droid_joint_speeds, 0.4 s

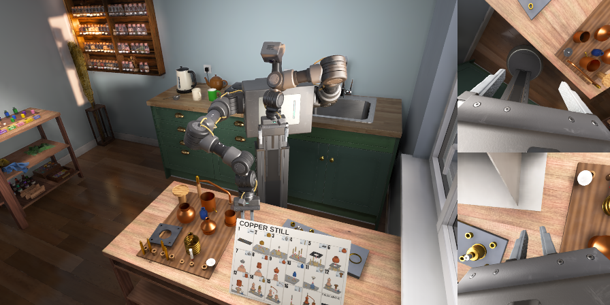R joints 93 28 -114 95 -61 -18 -20, 605 -223 139, 33 -2 -94, -7 -100 0, 25. L joints 127 -8 -88 115 -69 31 -140, 310 -62 386, 0 0 -100, 0 -100 0, 110. Torso joints 789. Base. Camera 1572 -279 1079, -86 0 -51, 4 100 -7

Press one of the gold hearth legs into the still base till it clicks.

[0.08, 0.44, -0.09, -0.15, 0.18, 0.25, -0.66, 0.77, 0.00, 0.00, 0.00, 0.00, 0.00, 0.00, 0.00, 0.00, 0.001, 0.000, 0.000, 0.000]
